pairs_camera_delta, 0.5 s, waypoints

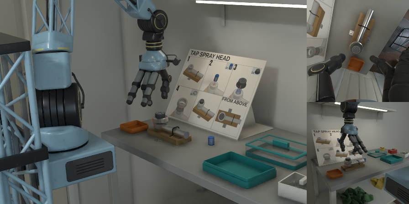R 13 -19 1870, 6 96 27, -57 25 -78, 72, tips 0 -49 176, 30 123 159, 0 46 178, -30 125 157. Camera 628, -5 -96 -27

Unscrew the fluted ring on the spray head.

position x=+8 y=+39 z=+14 rotation rx=+0.0 ry=-0.1 rz=+0.0 grip=-3 thumb thumb_x=+0 thumb_y=+1 thumb_z=+0 index index_x=+0 index_y=+4 index_z=-3 middle middle_x=+0 middle_y=-1 middle_z=+0 ring ring_x=+0 ring_y=+0 ring_z=-1
